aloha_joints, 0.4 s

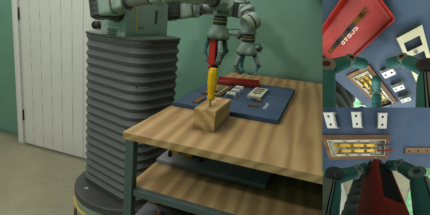R joints 102 -3 -97 89 -109 102 -20, 423 102 962, 0 -5 -100, -19 -98 5, 37, tips 0 -23 144, 25 12 146, -26 12 146. L joints 100 58 -110 112 -117 93 44, 448 312 887, 0 0 -100, 95 32 0, 34, tips 0 25 132, 21 -13 132, -21 -12 133. Torso joints 332. Base. Camera 1322 -1196 1180, -65 71 -27, 72 69 6
[1.749, 1.006, -1.917, 1.952, -2.038, 1.616, 0.773, 0.24, 0.000, 0.025, 0.132, 0.021, -0.013, 0.132, -0.021, -0.012, 0.133, 1.789, -0.058, -1.701, 1.561, -1.907, 1.784, -0.343, 0.26, 0.000, -0.023, 0.144, 0.025, 0.012, 0.146, -0.026, 0.012, 0.146, 0.332, 0.000, 0.000, 0.000]

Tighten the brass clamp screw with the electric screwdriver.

[1.749, 1.006, -1.917, 1.950, -2.037, 1.616, 0.771, 0.24, 0.000, 0.025, 0.133, 0.021, -0.013, 0.132, -0.022, -0.012, 0.132, 1.774, -0.059, -1.711, 1.559, -1.910, 1.778, -0.342, 0.16, 0.000, 0.002, 0.131, -0.010, -0.006, 0.123, 0.012, -0.007, 0.121, 0.332, 0.000, 0.000, 0.000]
